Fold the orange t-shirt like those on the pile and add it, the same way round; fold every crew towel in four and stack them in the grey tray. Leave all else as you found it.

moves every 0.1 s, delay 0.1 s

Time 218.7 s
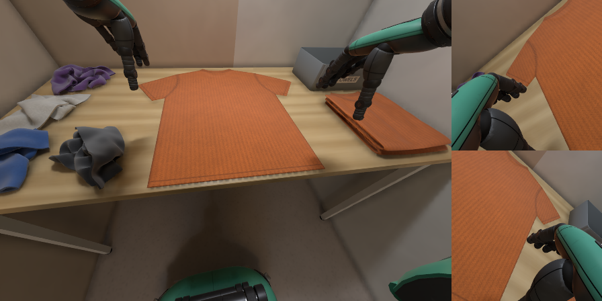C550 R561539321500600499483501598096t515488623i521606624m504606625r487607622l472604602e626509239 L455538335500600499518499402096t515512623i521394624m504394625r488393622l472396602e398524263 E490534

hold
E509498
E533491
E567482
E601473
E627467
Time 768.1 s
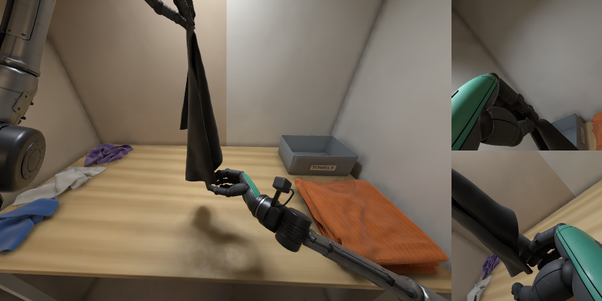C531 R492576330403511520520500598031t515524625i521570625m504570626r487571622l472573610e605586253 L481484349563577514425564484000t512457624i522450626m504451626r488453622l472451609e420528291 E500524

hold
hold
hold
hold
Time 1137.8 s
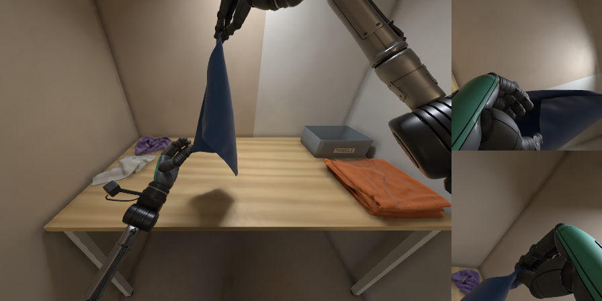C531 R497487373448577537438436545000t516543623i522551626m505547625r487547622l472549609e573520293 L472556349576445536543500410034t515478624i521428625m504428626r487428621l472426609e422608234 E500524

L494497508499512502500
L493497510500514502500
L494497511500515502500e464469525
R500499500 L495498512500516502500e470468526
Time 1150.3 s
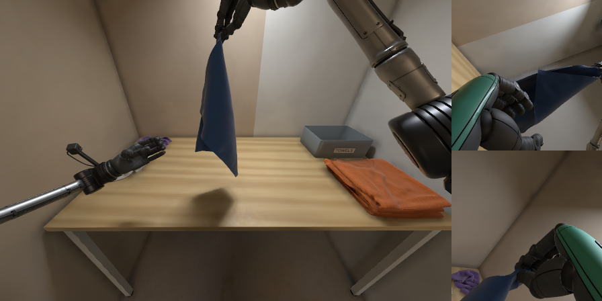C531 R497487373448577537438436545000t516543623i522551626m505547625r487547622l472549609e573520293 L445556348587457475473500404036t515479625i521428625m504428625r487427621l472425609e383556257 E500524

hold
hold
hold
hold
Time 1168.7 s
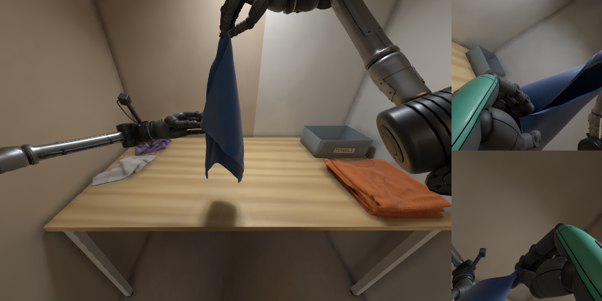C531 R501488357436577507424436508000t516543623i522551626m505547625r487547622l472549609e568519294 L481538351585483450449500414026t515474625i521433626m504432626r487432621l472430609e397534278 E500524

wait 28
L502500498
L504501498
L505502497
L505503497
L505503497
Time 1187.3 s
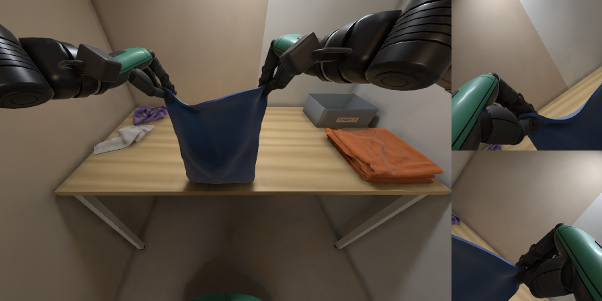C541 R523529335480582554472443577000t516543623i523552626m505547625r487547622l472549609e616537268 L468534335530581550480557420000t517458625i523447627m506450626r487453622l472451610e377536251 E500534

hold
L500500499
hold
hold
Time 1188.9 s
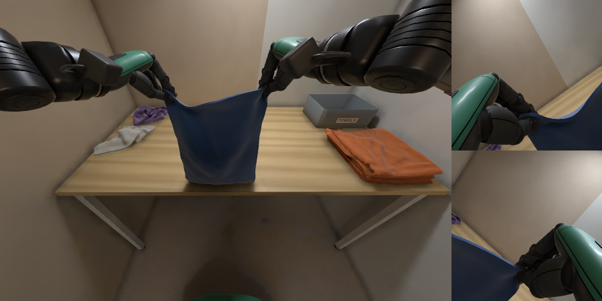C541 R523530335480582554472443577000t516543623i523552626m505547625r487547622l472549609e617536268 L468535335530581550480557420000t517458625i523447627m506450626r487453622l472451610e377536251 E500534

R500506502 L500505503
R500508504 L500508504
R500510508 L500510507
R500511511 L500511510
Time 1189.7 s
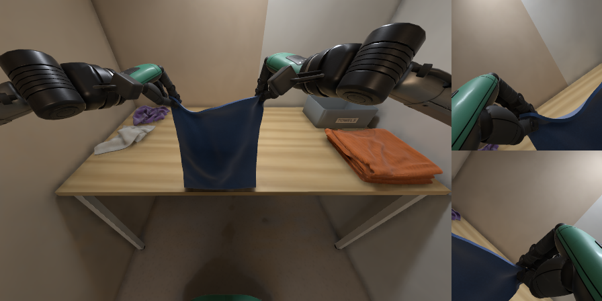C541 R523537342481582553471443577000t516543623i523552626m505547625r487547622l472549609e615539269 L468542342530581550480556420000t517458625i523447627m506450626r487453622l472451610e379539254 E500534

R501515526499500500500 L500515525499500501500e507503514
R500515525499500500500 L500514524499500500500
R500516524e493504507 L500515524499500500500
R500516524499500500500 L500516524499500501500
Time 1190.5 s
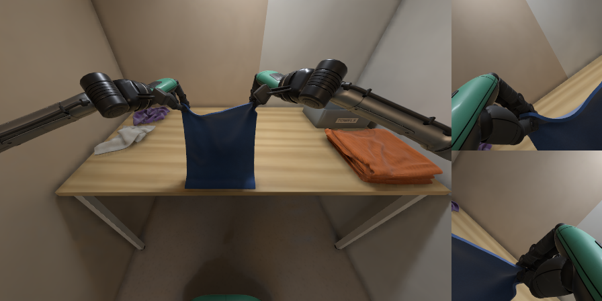C541 R523550363481584550471446579000t516543623i523552626m505547625r487547622l472549609e610545276 L468555362529584546478553418000t517458625i523447627m506450626r487453622l472451610e385543265 E500534

R500517524499500500500 L500517523499500501500
R500517523499500500500 L500517522499500501500
R500518523499500500500 L500517522499500500500
R501518523499500499500 L500518522499500500500
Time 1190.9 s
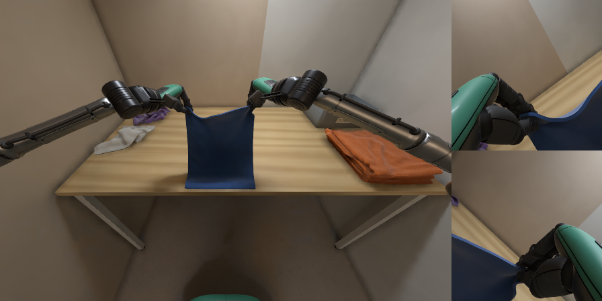C541 R523558373482586548470448580000t516543623i523552626m505547625r487547622l472549609e605548279 L468562371529585545478551417000t517458625i523447627m506450626r487453622l472451610e389546270 E500534

R500518523499500499500 L500518522499500501500
R500518523499501500500e489502509 L500518522499500501500
R500520522499501500500 L500518521499500500500
R500519521499500500500 L500519520499500500500
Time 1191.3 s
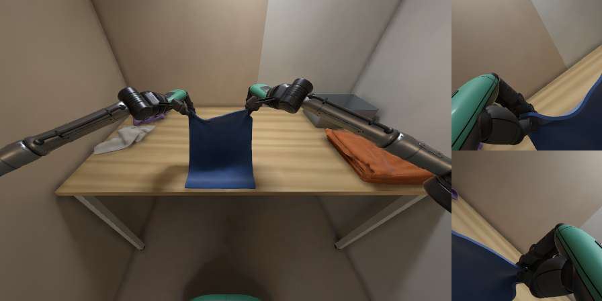C541 R523566383483587547470450581000t516543623i523552626m505547625r487547622l472549609e601549283 L468571381528586543477549416000t517458625i523447627m506450626r487453622l472451610e393548275 E500534

R500519519499500499500 L499518518499500501500
R500517517499500499500 L500518516499500501500
R500515514 L500515514
R500513512499501500500 L500513512499500500500
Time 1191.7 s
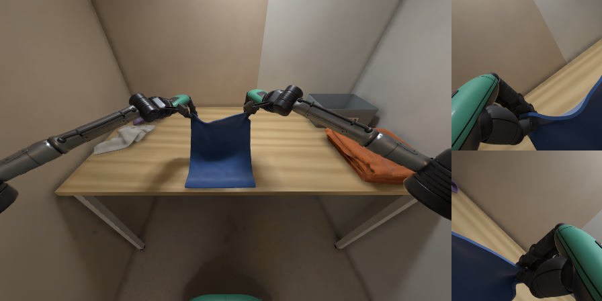C541 R523573390483588545469452582000t516543623i523552626m505547625r487547622l472549609e596551286 L468577388528587541476548415000t517458625i523447627m506450626r487453622l472451610e398550279 E500534

R500510510 L500510509e507498506
R500507508 L499507507
R500505505 L500505504
R500504502 L500503502
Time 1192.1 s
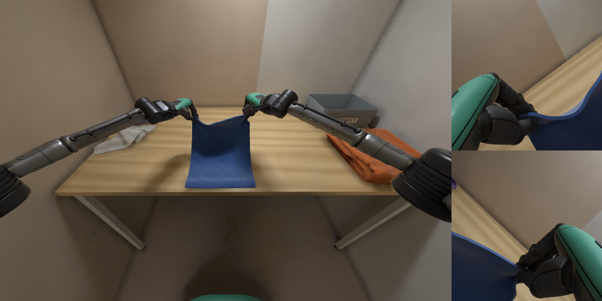C541 R523578395484588544470453583000t516543623i523552626m505547625r487547622l472549609e592552288 L468583392528587540476547415000t517458625i523447627m506450626r487453622l472451610e401551281 E500534

R500501501500500500500 L500501501
hold
L500499500499500501500
hold
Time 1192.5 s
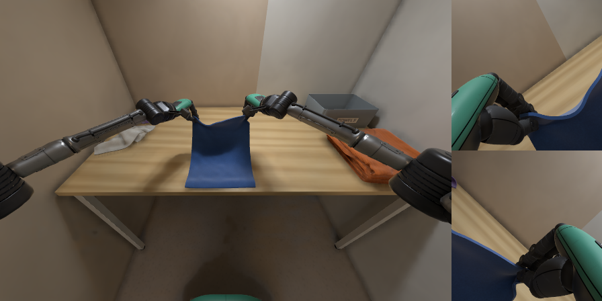C541 R523579396484588544470453583000t516543623i523552626m505547625r487547622l472549609e591552288 L468583393528587541476547415000t517458625i523447627m506450626r487453622l472451610e402551282 E500534

hold
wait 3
R500501499 L500501499
R500503499 L500503499
R500506499 L499505499
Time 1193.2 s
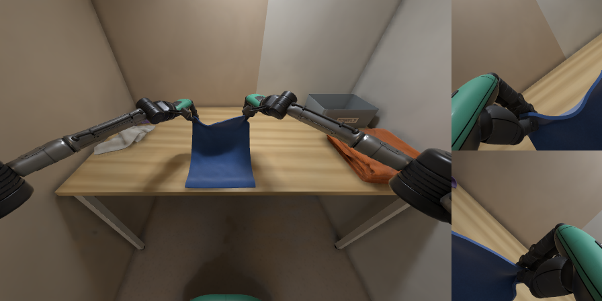C541 R523579396484588544470453583000t516543623i523552626m505547625r487547622l472549609e591552288 L468583393527588540476546415000t517458625i523447627m506450626r487453622l472451610e402551282 E500534

R500509498 L499507499
R500512496 L499511498
R501514495 L499514497
R501515493 L498514495
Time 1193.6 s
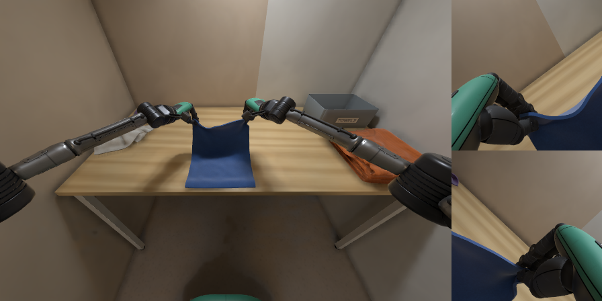C541 R523583394484588544470453583000t516543623i523552626m505547625r487547622l472549609e592554287 L467587392527588540476546415000t517458625i523447627m506450626r487453622l472451610e402552282 E500534

R500516490 L498514493
R500515485 L499514488501500499500
R500515480 L500513484
R500513477501500500500 L500512480
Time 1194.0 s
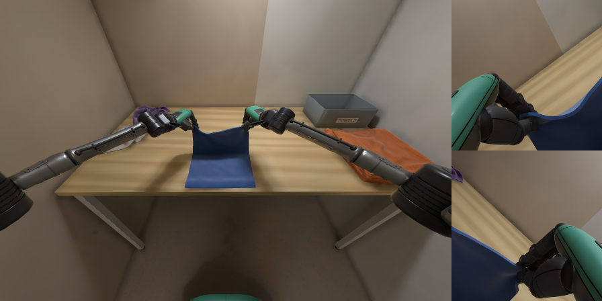C541 R523589391484588544470453583000t516543623i523552626m505547625r487547622l472549609e594558285 L467592390528587540476547415000t517458625i523447627m506450626r487453622l472451610e401556279 E500534

R500513475e513509487 L500511479
R500513475 L501512478501500500500
R500513476501500500500 L500513479
R500514478 L500513480501500500500
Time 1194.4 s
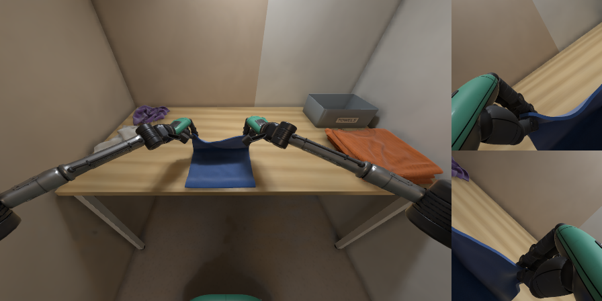C541 R523595380483588546470452582000t516543623i523552626m505547625r487547622l472549609e599562279 L467598380528587542477548416000t517458625i523447627m506450626r487453622l472451610e397560273 E500534

R500515478501500501500 L500512481
R500514478 L500513481501500499500
R500514477501500500500 L500513481501499499500
R500514478501500500500 L500513480501499499500e494509485
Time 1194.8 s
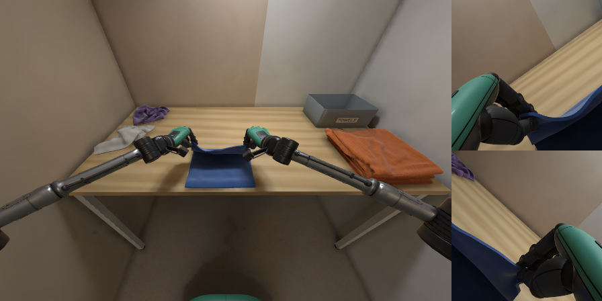C541 R523601371483587547470450581000t516543623i523552626m505547625r487547622l472549609e603567273 L467603372528586543477550416000t517458625i523447627m506450626r487453622l472451610e394565267 E500534

R500515478501500501500 L500513481501500500500e494507486
R500515478501500501500 L500513481501500500500e495508486
R500515478501500500500 L501513481501500500500e496509485
R500514479501500500500 L500513481e496509485
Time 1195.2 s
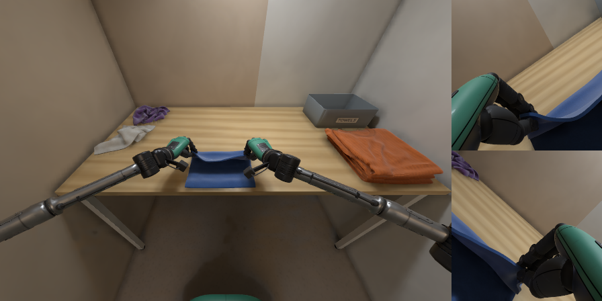C541 R523607361482586549471448580000t516543623i523552626m505547625r487547622l472549609e606571267 L467608364528585544478551417000t517458625i523447627m506450626r487453622l472451610e391569261 E500534

R500514479 L500513481501500500500e496508485
R500515479501500500500 L500513482501500499500
R500513481 L500511483
R500511483501500500500 L500510485501500500500
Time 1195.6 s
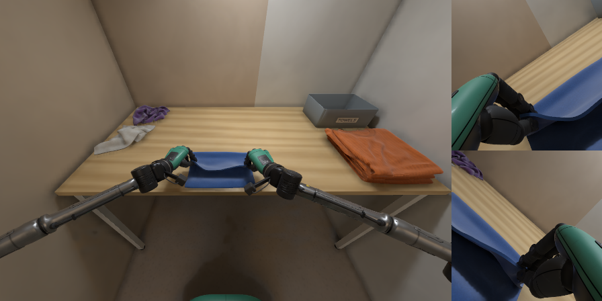C541 R523613353482585550471447579000t516543623i523552626m505547625r487547622l472549609e608575261 L467613357529584546479553418000t517458625i523447627m506450626r487453622l472451610e390572255 E500534

R500509485e504502491 L500508487501500500500
R500507488 L500507490
R500506491 L500505492
R500504494501500501500 L500504494
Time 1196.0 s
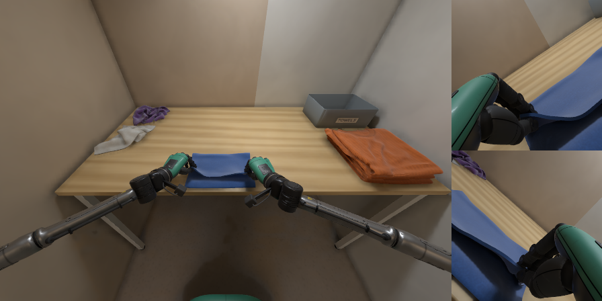C541 R523616347482584551471446579000t516543623i523552626m505547625r487547622l472549609e609576257 L467617352529583547479553418000t517458625i523447627m506450626r487453622l472451610e389575250 E500534

R500502496 L500502497501500500500
R500501498500500500500
R500500499 L500500499
hold
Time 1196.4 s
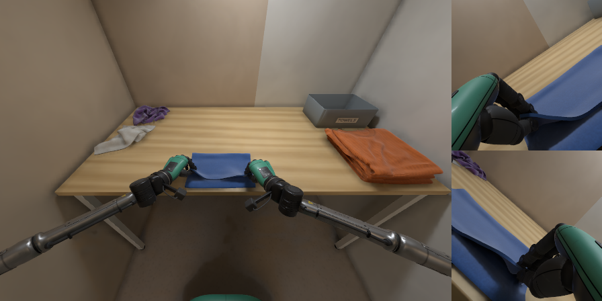C541 R523617346481584551471446579000t516543623i523552626m505547625r487547622l472549609e610577255 L467617351529583548479554419000t517458625i523447627m506450626r487453622l472451610e389576248 E500534

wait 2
R500498501 L500498501
R500496501 L500497501
R500494502 L500494502
R500491503 L500491503
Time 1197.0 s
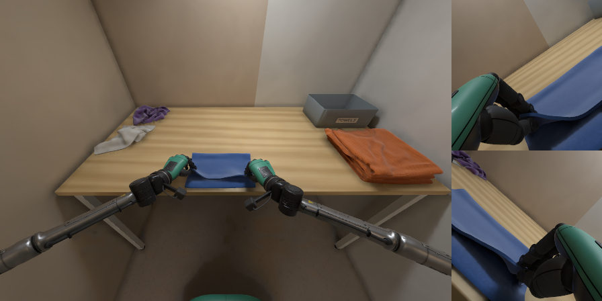C541 R523617346481584551471446579000t516543623i523552626m505547625r487547622l472549609e610577255 L467617351529583548479554419000t517458625i523447627m506450626r487453622l472451610e389576249 E500534

R500487504 L500487504499500500500
R500484505 L500485505
R500480506499500500500 L501481506
R500477507 L500478505
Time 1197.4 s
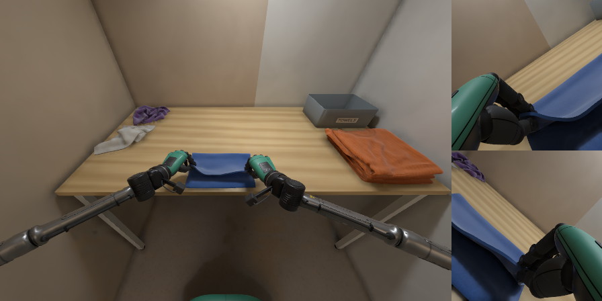C541 R523612348481584551471446579000t516543623i523552626m505547625r487547622l472549609e610575257 L467612353529583547479553418000t517458625i523447627m506450626r487453622l472451610e388573251 E500534

R500473506499500500500 L500474503499500501500
R500470506e504485510 L500471502
R500467504499500499500 L501468501499501500500
R500466504 L500467500499500500500
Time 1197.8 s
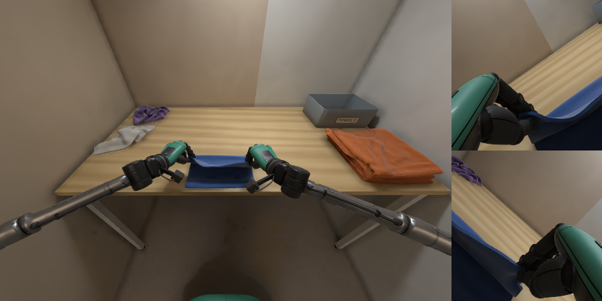C541 R523602350481585550471447579000t516543623i523552626m505547625r487547622l472549609e611570260 L467602354529584546478552418000t517458625i523447627m506450626r487453622l472451610e386568253 E500534

R500465503499500500500 L500466500499500500500
R500465503499500500500 L500466499498500500500e495481506
R500465502498500500500 L500466499e495481506
R500465502 L500466499499501501500
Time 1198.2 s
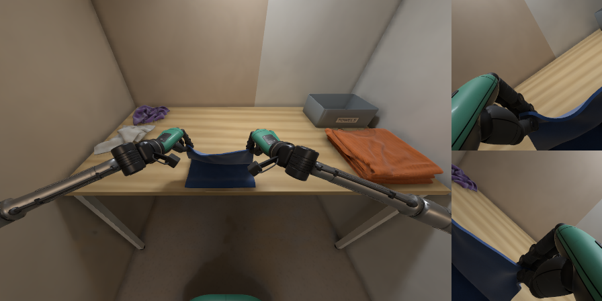C541 R523588352482585549470448580000t516543623i523552626m505547625r487547622l472549609e612564264 L467589354529585544478551417000t517458625i523447627m506450626r487453622l472451610e384561256 E500534

R500465502499500499500 L500466499
R500464501499500499500 L500465499499500500500
R500465499e499483509 L500466498498500500500
R500464498498500500500 L500467497
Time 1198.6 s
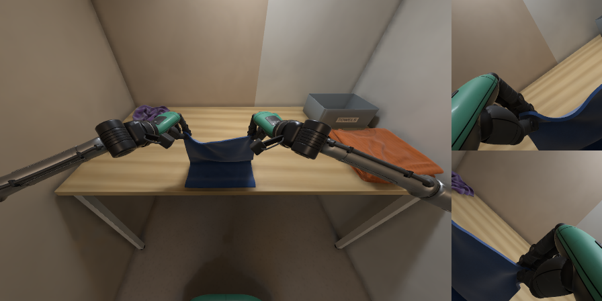C542 R523575352482586547470450581000t516543623i523552626m505547625r487547622l472549609e612558268 L467577354528586543477550416000t517458625i523446627m506450626r487453622l472451610e383555257 E500534

R500464497498500499500 L500466495498500501500
R500464496498500499500 L500466493498500501500
R500465494 L500466492
R500465493498500500500 L500467492498501500500
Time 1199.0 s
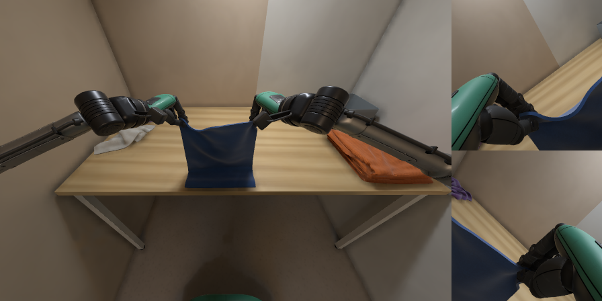C541 R523559351483588545469452582000t516543623i523552626m505547625r487547622l472549609e612552271 L467562352527587541477547415000t517458625i523446627m506450626r487453622l472451610e383550259 E500534

R499466492498500499500 L500468491
R500466492498501499500 L501468490498500501500
R500466490498500499500e496482508 L501468488498500501500e501486504
R500466488497500499500e495481508 L501467487497501501500
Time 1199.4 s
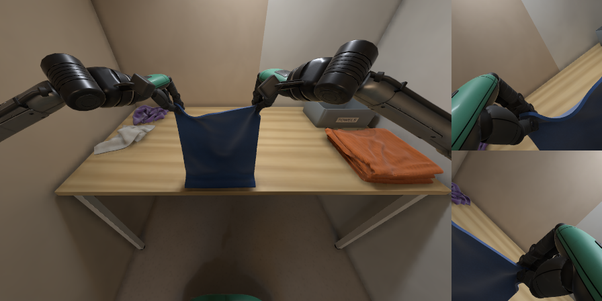C541 R523545348484589543469454583000t516543623i523552626m505547625r487547622l472549609e610547274 L467549348527588539476545414000t517458625i523446627m506450626r487453622l472451610e383546261 E500534

R500466485497500499500e496482507 L500468484497501501500
R499468483497500499500e497484506 L500471481497500501500
R499473481498500499500 L500476480
R500479480498500499500 L500481480498500501500
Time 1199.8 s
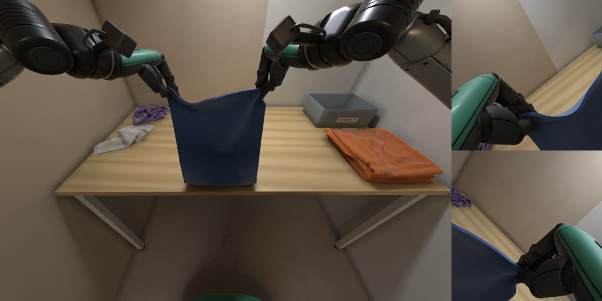C541 R523533343485590540469457585000t516543623i523552626m505547625r487547622l472549609e609539277 L467537343526590536475542413000t517458625i523446627m506450626r487453622l472451610e383540262 E500534

R500485479498500499500 L500487480498501501500
R500489479498500499500 L501489479498501501500
R500492480498500499500 L500493481498500500500
R500494482498500500500 L500494482498500500500
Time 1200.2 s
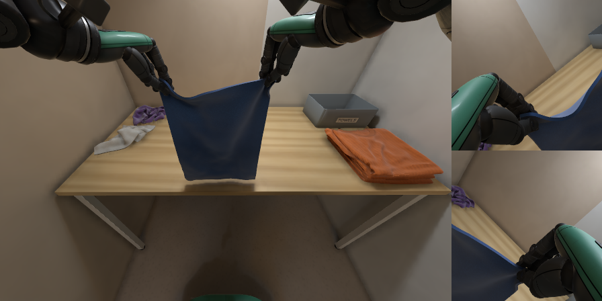C541 R523526335486592538468460586000t516543623i523552626m505547625r487547622l472549609e608535278 L467531335525591533474540412000t517458625i523446627m506450626r487453622l472451610e382538261 E500534

R500496485498500500500 L500496485
R500497487 L501497488
R500499491 L500499492
R500499495 L500499495
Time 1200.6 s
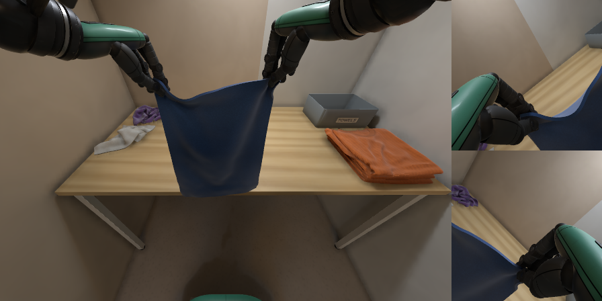C541 R523523327487592536468462587000t516543623i523552626m505547625r487547622l472549609e609534277 L467528327525592532474538411000t517458625i523446627m506450626r487453622l472451610e381536259 E500534

L500500498499500500500
hold
hold
hold
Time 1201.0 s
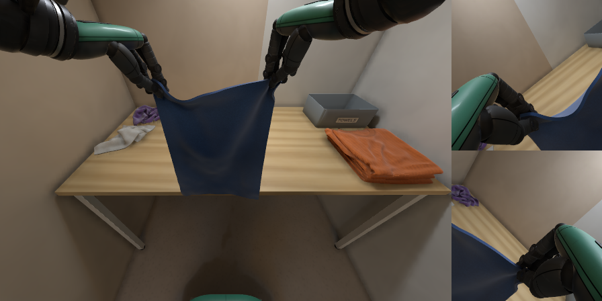C541 R523523326487593535468462587000t516543623i523552626m505547625r487547622l472549609e609534277 L467528326525592531474537411000t517458625i523446627m506450626r487453622l472451610e381536259 E500534

R500500499
hold
hold
hold
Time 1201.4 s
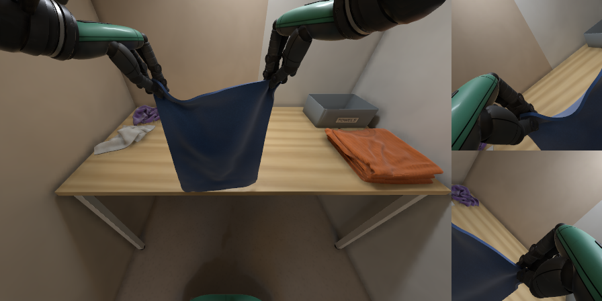C541 R523523326487593535468462587000t516543623i523552626m505547625r487547622l472549609e609534277 L467528326525592531474537411000t517458625i523446627m506450626r487453622l472451610e381536259 E500534

hold
hold
hold
hold
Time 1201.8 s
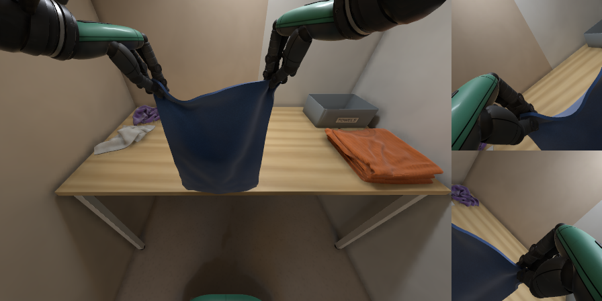C541 R523523326487593535468462587000t516543623i523552626m505547625r487547622l472549609e609534277 L467528326525592531474537411000t517458625i523446627m506450626r487453622l472451610e381536259 E500534

hold
hold
hold
hold
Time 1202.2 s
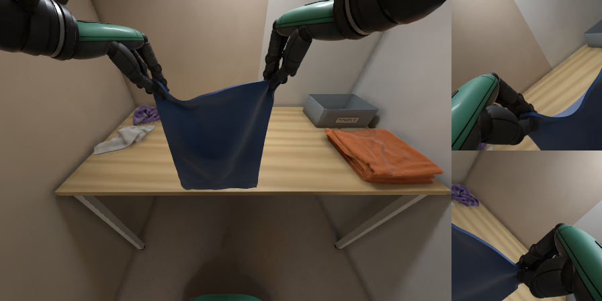C541 R523523326487593535468462587000t516543623i523552626m505547625r487547622l472549609e609534277 L467528326525592531474537411000t517458625i523446627m506450626r487453622l472451610e381536259 E500534

hold
hold
hold
hold
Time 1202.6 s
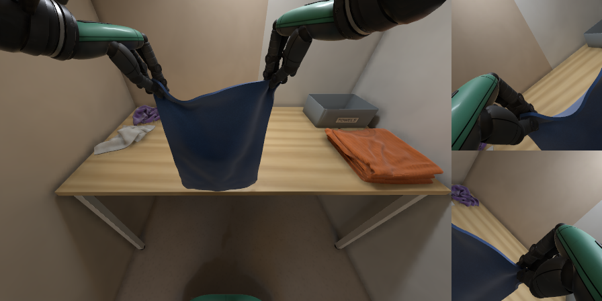C541 R523523326487593535468462587000t516543623i523552626m505547625r487547622l472549609e609534277 L467528326525592531474537411000t517458625i523446627m506450626r487453622l472451610e381536259 E500534

hold
hold
hold
hold
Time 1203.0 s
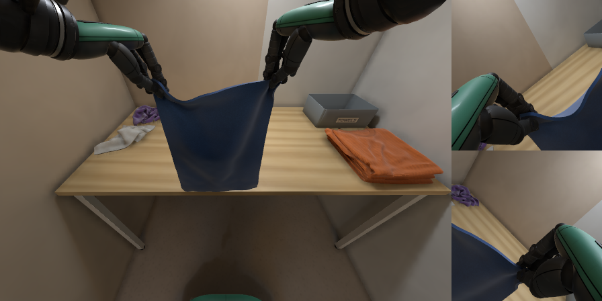C541 R523523326487593535468462587000t516543623i523552626m505547625r487547622l472549609e609534277 L467528326525592531474537411000t517458625i523446627m506450626r487453622l472451610e381536259 E500534

hold
hold
hold
hold
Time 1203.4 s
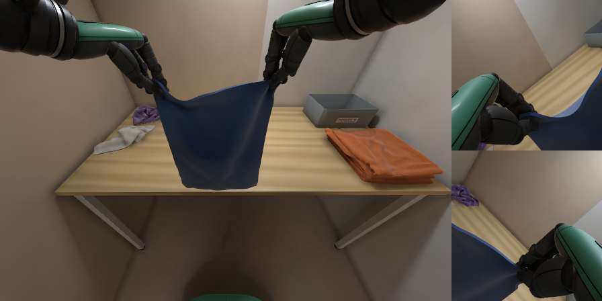C541 R523523326487593535468462587000t516543623i523552626m505547625r487547622l472549609e609534277 L467528326525592531474537411000t517458625i523446627m506450626r487453622l472451610e381536259 E500534

hold
hold
hold
hold
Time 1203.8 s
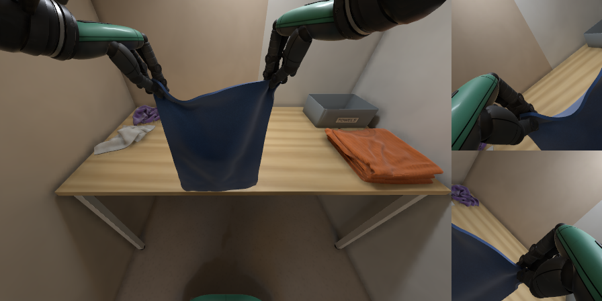C541 R523523326487593535468462587000t516543623i523552626m505547625r487547622l472549609e609534277 L467528326525592531474537411000t517458625i523446627m506450626r487453622l472451610e381536259 E500534

hold
hold
hold
hold
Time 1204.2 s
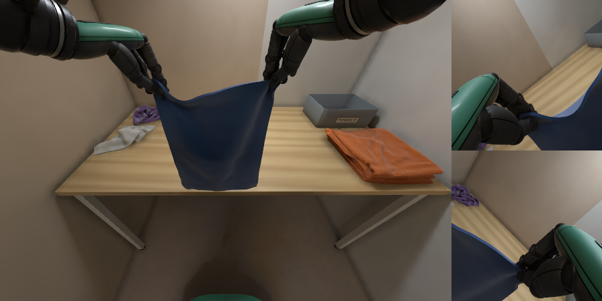C541 R523523326487593535468462587000t516543623i523552626m505547625r487547622l472549609e609534277 L467528326525592531474537411000t517458625i523446627m506450626r487453622l472451610e381536259 E500534

hold
L500499499
R500499498499500499500 L500499498
R500499497 L500499497
R500500495 L500500495499501501500
